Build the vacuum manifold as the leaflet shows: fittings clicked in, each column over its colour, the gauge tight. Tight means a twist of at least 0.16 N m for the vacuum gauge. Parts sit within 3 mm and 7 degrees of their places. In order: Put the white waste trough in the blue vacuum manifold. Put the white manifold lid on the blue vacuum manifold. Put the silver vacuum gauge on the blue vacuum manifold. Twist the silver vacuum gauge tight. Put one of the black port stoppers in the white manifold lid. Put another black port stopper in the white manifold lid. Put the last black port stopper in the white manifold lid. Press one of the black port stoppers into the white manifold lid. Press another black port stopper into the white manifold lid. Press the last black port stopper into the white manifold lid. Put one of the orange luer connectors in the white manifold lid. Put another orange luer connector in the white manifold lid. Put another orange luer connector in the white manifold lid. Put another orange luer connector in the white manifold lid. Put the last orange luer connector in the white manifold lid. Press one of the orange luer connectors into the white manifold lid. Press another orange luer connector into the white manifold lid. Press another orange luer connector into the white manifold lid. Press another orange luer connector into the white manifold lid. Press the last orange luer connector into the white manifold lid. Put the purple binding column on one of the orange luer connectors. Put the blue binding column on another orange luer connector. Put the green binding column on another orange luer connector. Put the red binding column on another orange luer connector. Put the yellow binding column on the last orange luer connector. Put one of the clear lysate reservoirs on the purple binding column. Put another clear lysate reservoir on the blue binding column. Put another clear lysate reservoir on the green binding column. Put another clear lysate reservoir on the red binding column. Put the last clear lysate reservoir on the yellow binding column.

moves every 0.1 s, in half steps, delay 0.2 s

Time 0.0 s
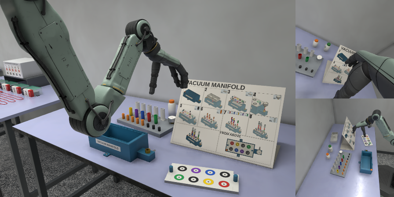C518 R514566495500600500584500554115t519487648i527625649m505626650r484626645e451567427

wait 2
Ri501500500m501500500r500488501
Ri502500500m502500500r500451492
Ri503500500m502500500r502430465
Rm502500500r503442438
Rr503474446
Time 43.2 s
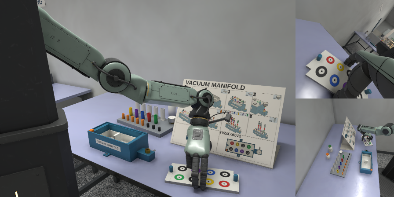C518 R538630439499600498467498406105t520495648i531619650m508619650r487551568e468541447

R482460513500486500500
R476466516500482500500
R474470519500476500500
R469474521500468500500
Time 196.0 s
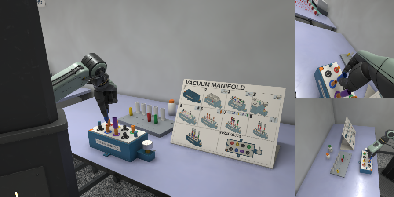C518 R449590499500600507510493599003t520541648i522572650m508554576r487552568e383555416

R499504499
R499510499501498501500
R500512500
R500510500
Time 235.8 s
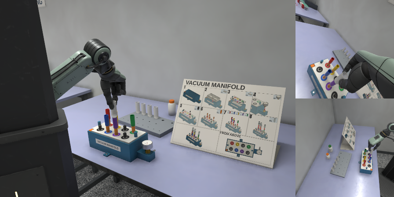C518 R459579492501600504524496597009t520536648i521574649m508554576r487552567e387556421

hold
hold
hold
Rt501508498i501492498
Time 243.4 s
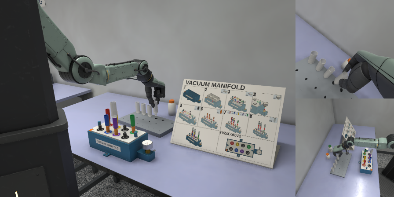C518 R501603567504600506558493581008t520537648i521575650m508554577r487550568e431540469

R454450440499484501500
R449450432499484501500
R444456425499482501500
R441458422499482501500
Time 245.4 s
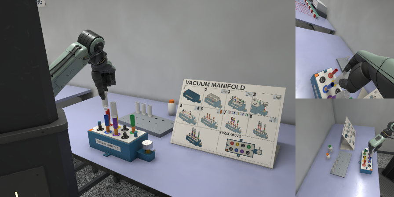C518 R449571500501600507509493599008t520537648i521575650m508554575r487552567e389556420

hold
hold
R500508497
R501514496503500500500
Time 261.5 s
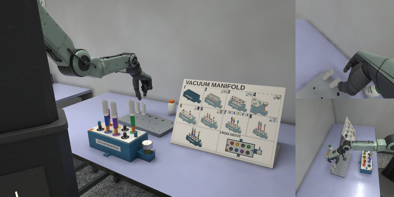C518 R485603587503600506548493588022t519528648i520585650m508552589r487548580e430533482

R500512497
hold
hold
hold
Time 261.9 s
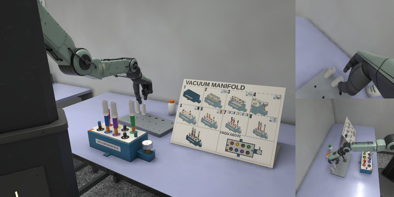C518 R485606586503600506548493587022t519528648i520585650m508552589r487548580e430533482

R501514499
R501526499
R501530499
R501526499500502500500
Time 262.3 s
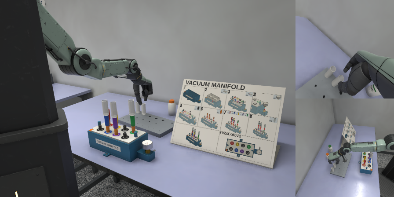C518 R486609586503600506548493587022t519528648i520585650m508552589r487548580e431532483

R501522499
R500516500
R500508500
hold
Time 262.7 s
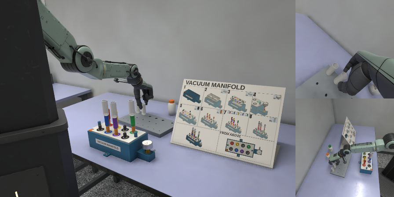C518 R486614586503600506549493587022t519528648i520585650m508552589r487548580e432530484

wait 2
Rt500502500i500497500
R499500501t500506500i501493500
Rt500509500i501490500
Rt500501500i500498499
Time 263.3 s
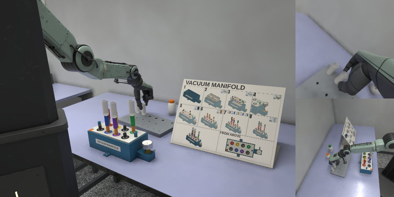C518 R486615586503600506549493587018t519530648i520582650m508552590r487548580e432530485

Rt501506499i501493498m500500498r500500498
Rt500500501i500498500m500501500r500501500
Rt500502501i500499501m500500501r500500501
Rt500503499i500499499m500499500r500500501
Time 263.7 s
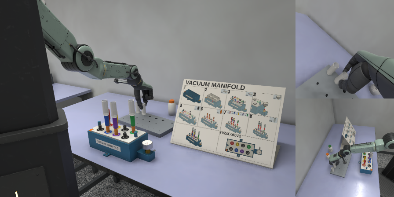C518 R486615586503600506549493587010t520535648i521576649m508553589r487548579e432530485

Rt501510497i501492497m500500496r500500497
Rt501515495i502486495m500499496
Rm500500496r500500496
Rt501515496i502485496m500500496r500500497
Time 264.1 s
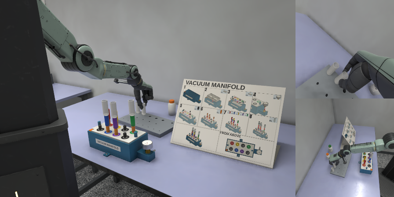C518 R486615586503600506549493587008t520537648i521576649m508553587r487549578e432530485

Rm500500496r500500497
Rt502514496m500500496r500500497
Rm500500496r500501497
R500490500
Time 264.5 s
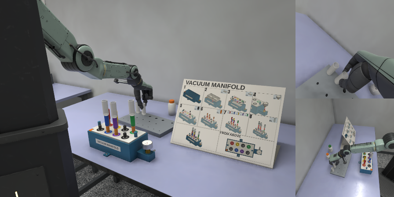C518 R486615586503600506549493587007t519537648i521575649m508552582r487549573e432530485

R500472500m500500497r500501497
R496458493
R490450482500498500500m500501498r500501497
R485448472
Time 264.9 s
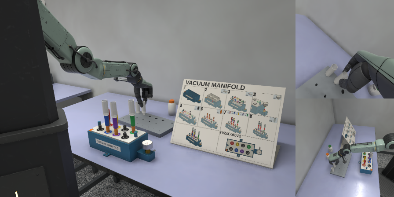C518 R486609586503600506549493587007t519537648i521575649m508552578r487550570e430532482

R479452461500496500500
R472460451500494500500m500501499r500501499
R467462444499494501500
R464460436499494501500
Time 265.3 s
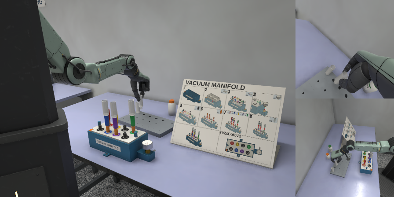C518 R481599577504600507546492588008t519537648i521575649m508554576r487551568e424541471

R461460430499494501500
R458460422497492500500
R455460419497492500500
R452460417499492501500
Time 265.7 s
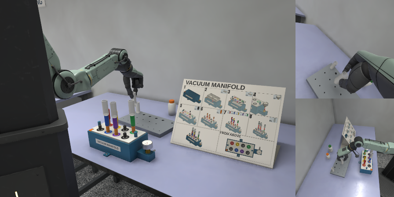C518 R472590562504600507542492591008t519537648i521575649m508554576r487552567e417549457

R454462415499492501500
R454462415499492501500
R454462418497492503500
R455466419497492503500
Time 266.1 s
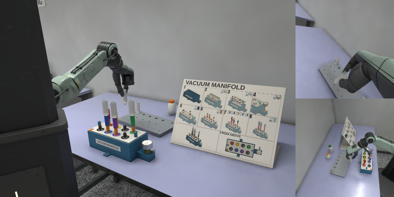C518 R462581544504600508536492593008t519537648i521575649m508554576r487552567e408554442

R457470423499492501500
R461474430499494501500
R467478439497494500500
R473486450
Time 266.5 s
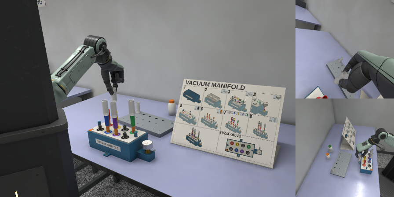C518 R453573527503600508532492595008t519537648i521575649m508554576r487552567e400556430

R479494461499496501500
R487504476
R495512490
R499510499499500501500
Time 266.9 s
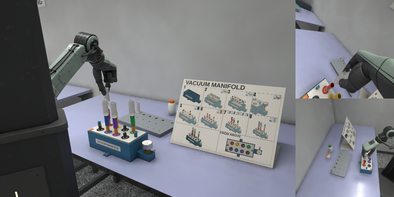C518 R448571518503600507529492595008t519537648i521575649m508554576r487552567e396556425

R500504500
hold
hold
R500506500499500501500
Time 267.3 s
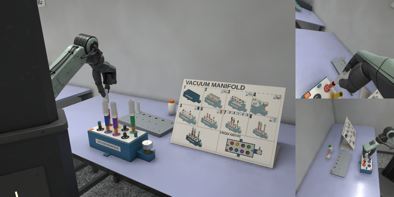C518 R448573518502600507529493595008t519537648i521575649m508554576r487552567e395556423

R500512500
R500512500
R501510499
R500508500
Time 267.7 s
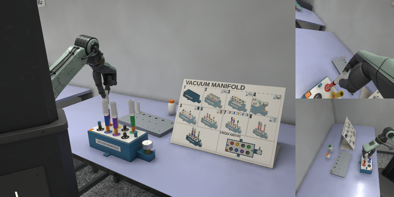C518 R448575518501600506529494595008t519537648i521575649m508554576r487552567e394556423

R500508500
R500510500
R500510500
R500510500
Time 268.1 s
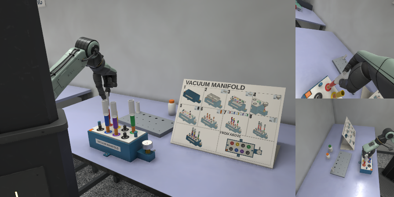C518 R448576518501600506529494595008t519537648i521575649m508554576r487552567e394556423

R500510500
R500508500
R500506500
hold
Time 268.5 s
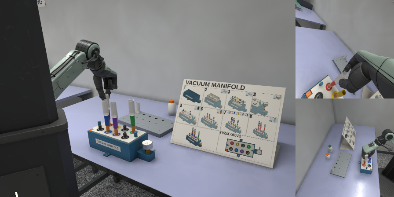C518 R448579518501600506529494595008t519537648i521575649m508554576r487552567e393556422

hold
Rt501507498i501493498
Rt499500500i500499500
Rt500499500i500501500
hold
R500500500t500499500i500501500
R500498500i500501500
Rt500495500i499505500m500500501r500500501
R500494500t501493500i499507500m500501504r500498506
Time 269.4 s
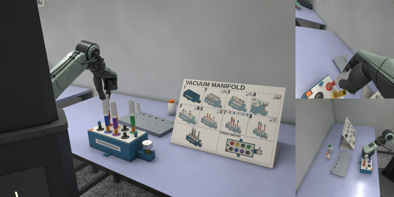C518 R448579518501600506529494595012t519535648i521577649m508554576r487552567e393556422

R500478500m500498509r500497508
R500458503m500498509r500497508
R503434508m500499507r500499506
R508420521500502500500m500500503r500500504
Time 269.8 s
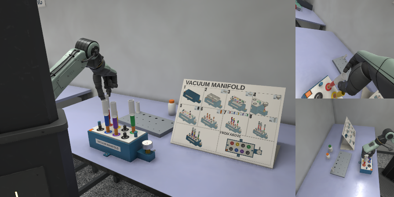C518 R448574518502600506529493595021t520528648i520584650m508552584r487548575e394556423

R521436553500504500500m500500503
R532466583499508501500
R537492598499508501500m499500502r500500501
R540508601500508500500
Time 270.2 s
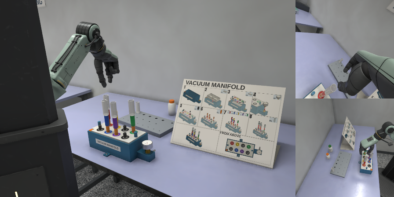C518 R451562526502600506531493595021t520528648i520584650m508552588r487548579e402556433

R538514599501508499500
R538516599503510497500m500500501
R538516599503510497500
R538516599501508499500
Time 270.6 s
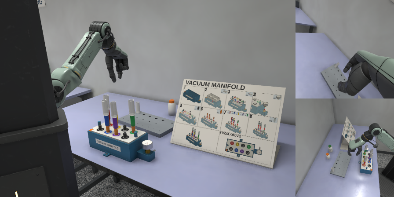C518 R459563548501600505537495593021t520528648i520584650m508552589r487548580e412552450

R540516601501508499500
R538518599503508497500
R537522595504508498500
R535528591504510498500
